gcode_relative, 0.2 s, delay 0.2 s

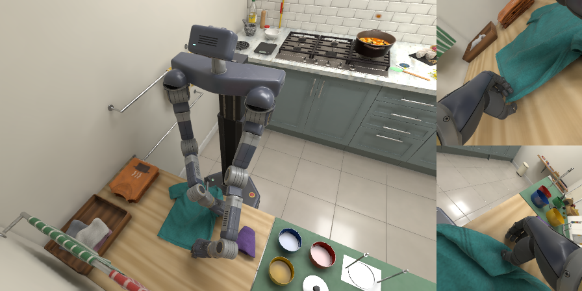R 378 156 797, 0 0 -100, -28 96 0, 28, tips 15 25 124, 21 68 125, 4 69 125, -12 69 122, -27 71 109. L 585 154 799, 1 -5 -100, -11 99 -5, 24, tips 15 -27 124, 21 -67 126, 4 -67 125, -12 -68 121, -28 -70 109. Base. Camera 813 411 1899, -58 -33 -75, -44 90 -6

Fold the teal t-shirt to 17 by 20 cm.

T1 G91 G1 X0.2 Y0.3 Z1.2 A0.0 B0.0 C0.0 S27.4
T1 M100 (thumb) 0.2 1.1 -0.1
T2 G91 G1 X0.1 Y-0.6 Z-0.4 A0.0 B0.0 C0.0 S24.8
